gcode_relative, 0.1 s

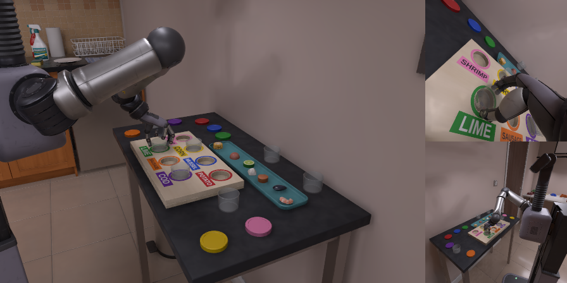R 406 -44 908, 0 0 -100, 83 -56 0, 43, tips 13 9 104, 20 66 105, 5 65 105, -9 36 47. Base. Camera -124 -900 1336, 61 69 -40, 74 -67 -2

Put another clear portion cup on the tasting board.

G91 G1 X0.1 Y0.0 Z0.9 A0.0 B0.0 C0.0 S41.7
M100 (thumb) -0.4 -4.6 0.5
M100 (index) 0.5 2.6 0.4
M100 (middle) 0.0 2.0 0.5
